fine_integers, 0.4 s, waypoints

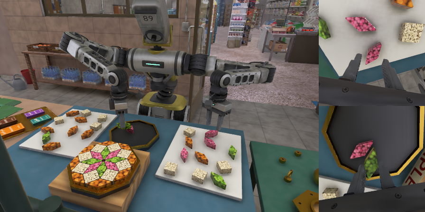R 388 -42 71, 0 0 -100, 83 55 0, 26. L 273 338 71, 0 0 -100, -54 -84 0, 43. Base. Camera 1028 349 518, -85 -29 -44, -32 95 0
38756,-4249,7073,14879,27666,51,2614,27348,33769,7063,30132,-8803,-25,4313,0,0,0

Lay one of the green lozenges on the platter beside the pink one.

38837,-4246,6155,14876,27648,47,2295,27535,33460,6134,30157,-8841,-46,4313,-5,3,-2
